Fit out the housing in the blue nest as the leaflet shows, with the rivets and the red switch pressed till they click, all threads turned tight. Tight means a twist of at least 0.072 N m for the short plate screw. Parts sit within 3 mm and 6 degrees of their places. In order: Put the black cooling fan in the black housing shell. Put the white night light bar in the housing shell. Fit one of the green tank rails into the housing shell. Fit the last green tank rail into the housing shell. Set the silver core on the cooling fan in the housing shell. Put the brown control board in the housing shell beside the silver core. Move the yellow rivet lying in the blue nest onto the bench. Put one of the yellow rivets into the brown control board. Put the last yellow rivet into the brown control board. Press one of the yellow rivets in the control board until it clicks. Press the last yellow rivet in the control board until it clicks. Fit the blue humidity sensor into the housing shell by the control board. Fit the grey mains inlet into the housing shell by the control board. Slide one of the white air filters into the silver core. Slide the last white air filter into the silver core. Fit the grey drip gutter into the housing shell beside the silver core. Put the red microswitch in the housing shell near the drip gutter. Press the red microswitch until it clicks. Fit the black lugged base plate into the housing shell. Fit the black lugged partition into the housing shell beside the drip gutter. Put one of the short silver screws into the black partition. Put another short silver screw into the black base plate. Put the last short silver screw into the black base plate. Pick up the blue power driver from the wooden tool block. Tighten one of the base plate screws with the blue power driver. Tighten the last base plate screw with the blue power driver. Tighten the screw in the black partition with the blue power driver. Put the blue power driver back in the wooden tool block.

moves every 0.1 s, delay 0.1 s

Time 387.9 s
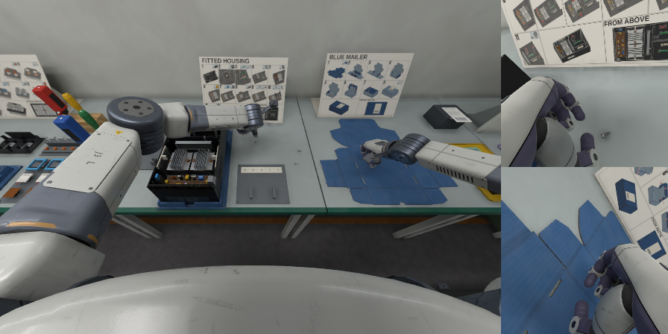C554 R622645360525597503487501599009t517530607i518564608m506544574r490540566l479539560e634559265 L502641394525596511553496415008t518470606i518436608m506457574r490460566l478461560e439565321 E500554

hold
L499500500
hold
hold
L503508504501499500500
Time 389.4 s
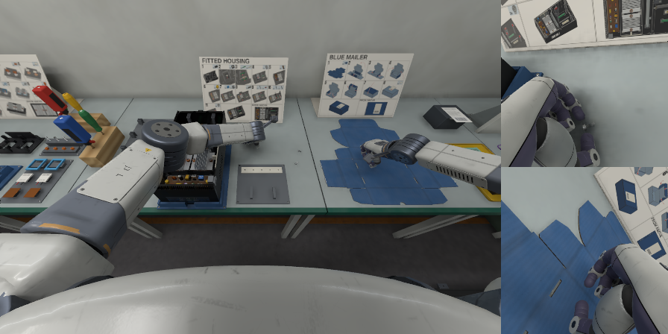C554 R622645360525597503487500599009t517530607i518564608m506544574r490540566l479539560e634559265 L504657396524596513555497416008t518470606i518436608m506457574r490460566l478461560e449576318 E500554

Lt500495500i501505500
hold
Li501505500
Li500505500
Lt500499500i500505500
Lt500498500i500505500
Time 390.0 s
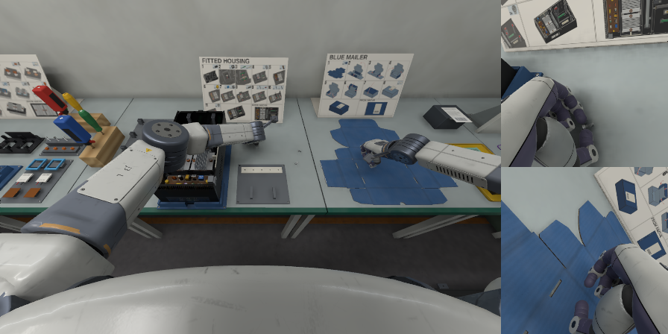C554 R622645360525597503487500599009t517530607i518564608m506544574r490540566l479539560e635559265 L504657396524596513555497416001t518465606i519442608m506457574r490460566l478461560e449576318 E500554

Lt500502500i500501500
Lt500499498i500502498m500500499r500500499l501500499
Lt501497497i501503497m500500497r500500497l501500497
hold
Lt500498500i500502500m500500497r500500497l501500497
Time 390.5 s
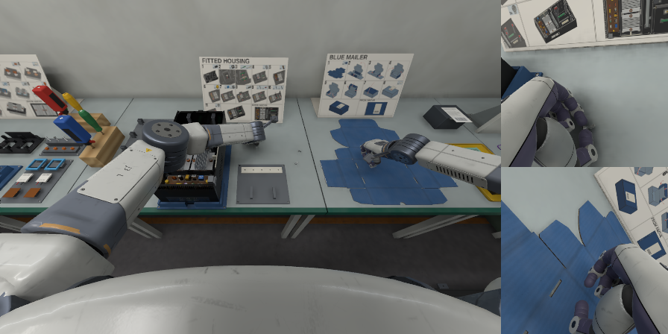C554 R622645360525597503487500599009t517530607i518564608m506544574r490540566l479539560e635559265 L504657396524596513555497416000t518465605i519445607m506457573r490460565l479461559e449576318 E500554

L500501500i500501500m500500497r500500497l500500498
L500502500t500499500m500500497l500499498
Lr500499498
L500501500
L500498500t500498500i500502500m500499499
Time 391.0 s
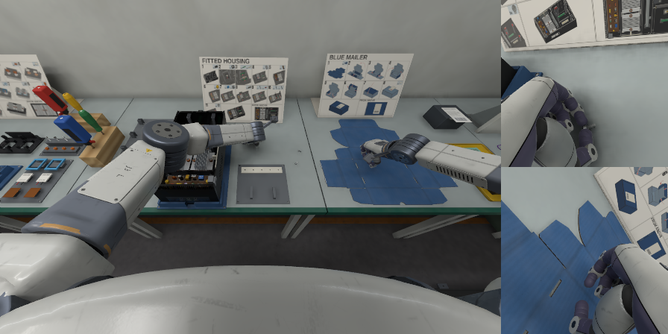C554 R622645360525597503487500599009t517530607i518564608m506544574r490540566l479539560e635559265 L504657396524596513555497416000t518465606i519445607m506457569r490460561l479460555e449576318 E500554

L500495500t500497499i500503499l500500499
L500494500m500499499r500499499
L500492500t500498499i500502499
L500489500
L500487501m500501501r500500501l500500501
